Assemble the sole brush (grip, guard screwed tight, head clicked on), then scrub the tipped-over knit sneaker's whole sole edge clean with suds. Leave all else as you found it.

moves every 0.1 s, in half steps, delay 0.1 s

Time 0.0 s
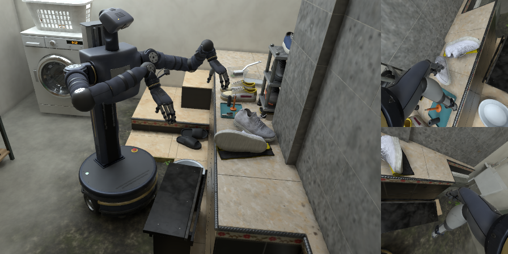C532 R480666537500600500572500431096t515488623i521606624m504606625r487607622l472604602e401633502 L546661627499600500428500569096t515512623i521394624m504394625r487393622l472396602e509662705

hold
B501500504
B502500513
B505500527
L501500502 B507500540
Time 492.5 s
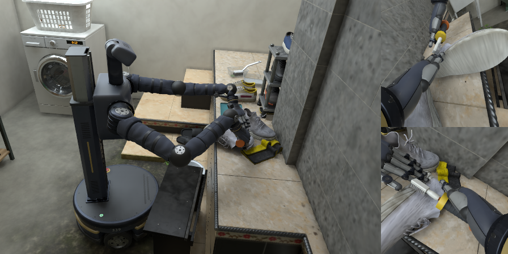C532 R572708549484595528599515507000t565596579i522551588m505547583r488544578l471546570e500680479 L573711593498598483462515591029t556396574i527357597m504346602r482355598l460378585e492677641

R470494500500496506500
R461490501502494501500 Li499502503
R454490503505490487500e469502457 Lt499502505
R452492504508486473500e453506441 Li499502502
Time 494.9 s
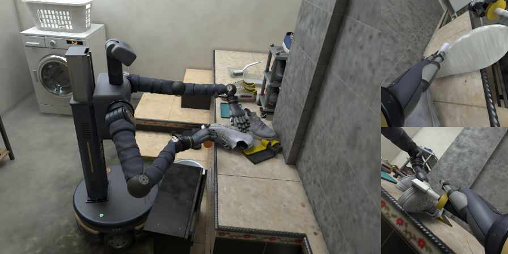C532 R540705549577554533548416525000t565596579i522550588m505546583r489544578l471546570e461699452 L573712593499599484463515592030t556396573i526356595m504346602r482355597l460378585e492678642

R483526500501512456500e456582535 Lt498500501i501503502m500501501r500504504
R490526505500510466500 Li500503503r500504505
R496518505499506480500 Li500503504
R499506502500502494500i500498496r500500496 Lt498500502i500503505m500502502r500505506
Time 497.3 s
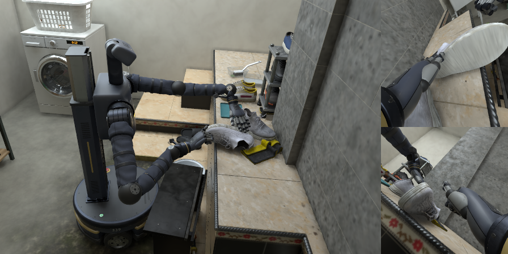C532 R539706548585542533536410523000t555600578i522544572m505545568r489543566l471546564e452710455 L573711593499599484462515591030t555396574i527356596m504347603r482356600l460378585e492678642

Rt499500500i500500496m500500496r499500497l500500499 Li500504503m500499499r500499499
Ri500500496m500500497r500500497l500500499 Lr500497496
Ri501500497m500501497r500500497l500500499 Li500503502r500497496
Ri501500497m500501497r500500497l500500499 Li500502501r500500499
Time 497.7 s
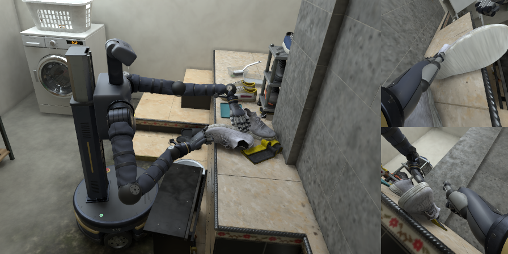C532 R539706547584542533536410523000t554600578i522544567m505545563r488543563l471546563e452710455 L574711592500598482463517591028t555396574i527359600m504347602r482357600l460378585e492678642

Ri500500497m500501497r500500497l500500499 Li500502500r500501500
Ri500500497m500501497r500501497l500500499 Li500501499r500497496
Ri500500497m500501497l500500499 Li500500498r499496495
Ri500501497m500501497r500501497l500500499 L497500503i500501498r499496494
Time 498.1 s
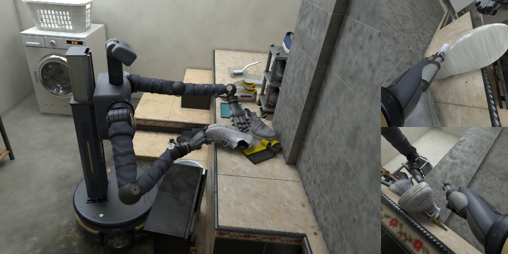C532 R540706547584542533536410523000t554600578i522544563m505546560r488543559l471546562e452710455 L574711593500598482463516591029t555396574i527358598m504347602r483359602l460378585e492678642

Ri500501497m500501497l500500499 L495486507r499497495
Ri500501497m500501497r500501498l500500499 L493464513i500501500r499497495
Ri500501497m500501497r500501498l500500499 L489438519i500499501r500501500
Ri500501497m500501497r500501498l500500499 L478428531500496500500
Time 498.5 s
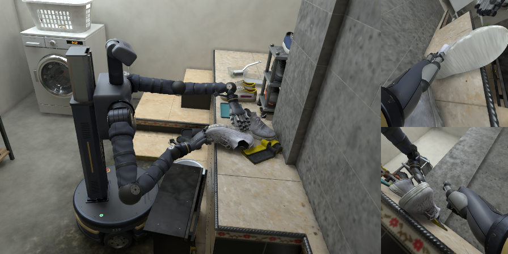C532 R540706547584542533536410523000t554600578i523545560m505546557r488544556l471546561e452710455 L573708594499599484462515591028t555396574i527359597m504347602r482357600l460378585e492677644

Ri500501497m500501497r500501498l500500499 L461432543501488503500i500500502r500501501
Rm500501497r500501498l500500499 L444444554501482503500i500500501r500495494
Ri501501498r500501498l500500499 L427458561503476503500i500499499e458520610
Rm500502498r499501498l500500499 L418468564503472503500e447518613
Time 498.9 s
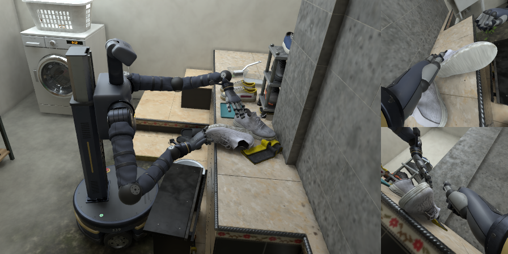C532 R540706547584542533536410523000t554600578i522546556m505545554r488544554l471546560e452710455 L565694603500599484455514588029t555396574i527358598m504347602r483360604l460378585e488678659

Ri500502499r499501498l500500499 L410470568503468503500i500499499
Rr500501498l500500499 L407468571503466503500
Rr500501498l500500499 L403468574503468503500r500501500
Rr500501498l500500499 L403468574502468505500
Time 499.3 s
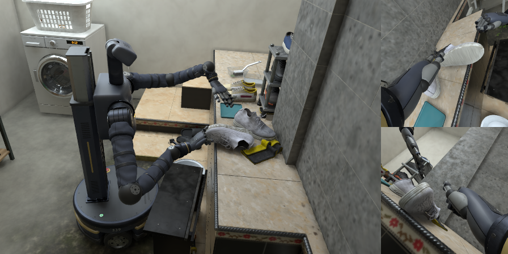C532 R540706547584542533536410523000t554600578i523546556m505545553r487544553l471546558e452710455 L546687618502599488435511575029t555396574i527357597m504347602r483358601l460378585e474681683

Rr500501498l500500499 L403468574502466505500r499497496
Rr500501498l500500499 L403466574503466503500
Rr500501498l500500499 L403466574503466503500
Rr500501498l500500499 L405466574502466505500r500496495
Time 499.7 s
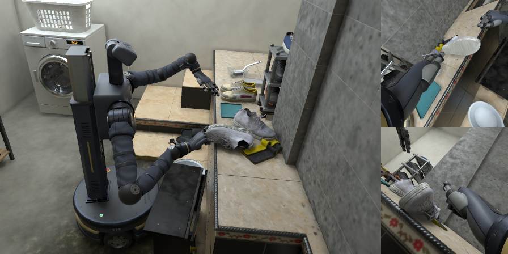C532 R540706547584542533536410523000t554600578i523546556m505545553r488543552l471546557e452710455 L525680634504599490418509557029t555396574i527357597m504347602r483359603l460378585e457679700

Rr500501498l500500499 L405466574504466506500
Rr500501498l500500499 L405466574504468506500e404464542
Rr500501498l500500499 L408466573503468503500e398466536
Rr500501498l500500499 L414468567503470503500e401466526
